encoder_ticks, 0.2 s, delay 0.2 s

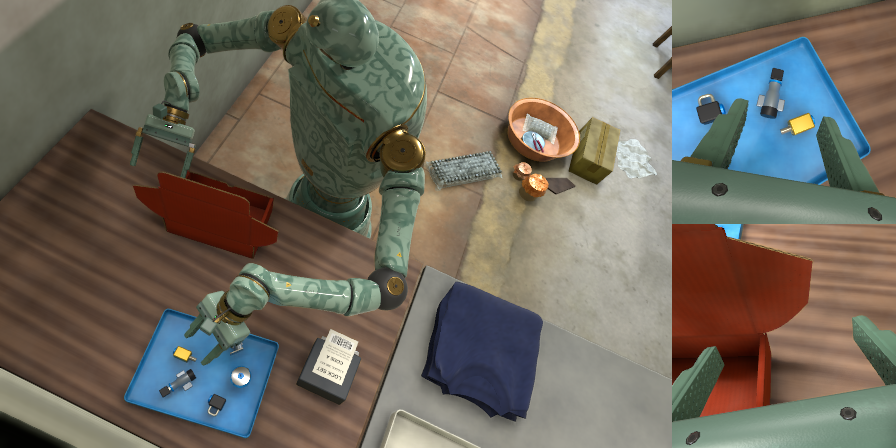R joints 60 47 -49 124 67 -69 34, 552 -109 184, 64 54 -55, 71 -69 15, 110. L joints 81 51 -63 90 77 -83 62, 679 332 168, 63 2 -77, 2 -100 -1, 60. Torso joints 261. Base. Camera 746 609 1226, -41 -30 -86, -80 58 18
2730,2579,1488,3457,2815,1264,2438,110,2975,2624,1331,3068,2929,1108,2749,60,261,0,0,2048

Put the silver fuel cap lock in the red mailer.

2819,2528,1451,3442,3034,991,2651,110,2974,2624,1331,3067,2929,1110,2748,60,262,0,0,2048
